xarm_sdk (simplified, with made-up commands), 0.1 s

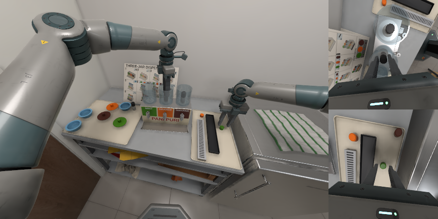R 599 -356 50, 0 0 -100, -16 -99 0, 41. L 678 10 224, 0 0 -100, -96 -28 0, 34. Base. Head 2 42. Camera 140 1 581, 74 3 -67, 4 -100 0
right.set_servo_cartesian([599.2, -355.6, 49.6, 180.0, 0.1, -9.5])
right.set_gripper_position(269)
left.set_servo_cartesian([678.1, 9.5, 223.7, 179.9, 0.1, -73.9])
left.set_gripper_position(223)
base.move(0.0, 0.0, 0.0)
head.move(2.1, 42.1)

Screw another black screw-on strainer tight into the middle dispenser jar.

right.set_servo_cartesian([599.3, -355.5, 49.5, 179.9, 0.1, -9.5])
left.set_servo_cartesian([678.2, 9.7, 223.3, 179.9, 0.2, -72.4])
base.move(0.0, 0.1, 0.0)
